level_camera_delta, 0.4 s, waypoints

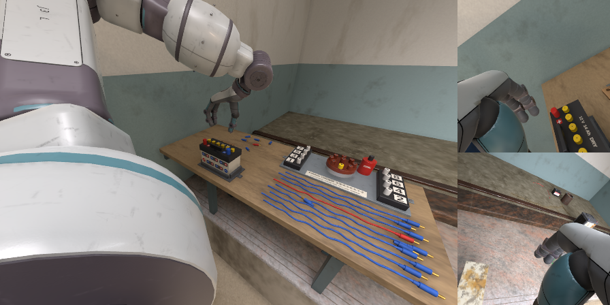R 678 138 -72, 0 100 0, 94 0 33, 119, tips 21 -14 152, 30 130 154, 6 130 155. L -29 234 607, -12 99 8, 84 15 -52, 65, tips 21 -15 153, 34 -101 155, 9 -101 155. Base. Head 70 31. Camera 498, 0 52 86, 100 0 0

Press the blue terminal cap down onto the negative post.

R500500500 L481533508507483514520t500510500i500490500m500490500 B500500500
